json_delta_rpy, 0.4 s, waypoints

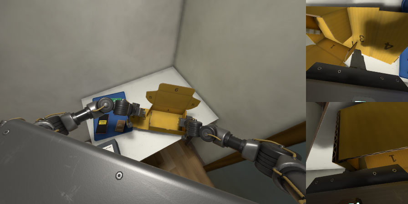R 547 -58 39, 58 21 -79, -19 97 12, 9. L 489 207 95, 46 -36 -81, 13 93 -34, 0. Base. Head 18 56. Camera 117 25 826, 53 17 -83, 30 -95 0

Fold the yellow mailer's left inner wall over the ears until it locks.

{"right": {"position": {"x": 2.1, "y": -8.9, "z": -2.4}, "rotation": {"roll": 0.0, "pitch": -0.2, "yaw": -0.5}, "grip": 0.00}, "left": {"position": {"x": 1.9, "y": 15.3, "z": -1.6}, "rotation": {"roll": 0.4, "pitch": 1.0, "yaw": 2.0}}, "base": {"forward": -0.1, "left": 0.0, "turn_left": 0.0}, "head": {"pan": -0.2, "tilt": 0.0}}
